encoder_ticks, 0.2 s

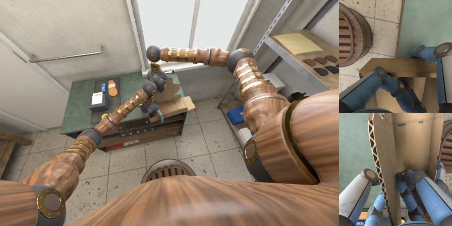R joints 30 79 -95 97 78 -87 -68, 677 -63 181, 0 0 -100, -71 71 0, 6, tips 0 -15 178, 11 0 178, 1 11 177, -10 -3 177. L joints 28 40 -81 99 38 -110 -67, 576 37 31, -3 15 -99, 61 79 10, 152, tips 0 57 180, -26 -1 108, 10 -114 175, -39 -19 178. Torso joints 373. Base. Camera 100 -16 841, 48 -11 -87, -22 -98 0
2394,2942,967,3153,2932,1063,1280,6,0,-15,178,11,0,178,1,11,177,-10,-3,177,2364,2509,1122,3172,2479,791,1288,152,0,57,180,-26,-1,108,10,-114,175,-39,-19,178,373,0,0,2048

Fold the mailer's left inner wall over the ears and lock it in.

2393,2941,968,3152,2933,1063,1283,8,0,-15,178,12,0,178,1,13,177,-12,-3,177,2371,2504,1114,3173,2471,800,1287,151,0,57,180,-22,4,121,10,-114,176,-39,-19,178,372,0,0,2048
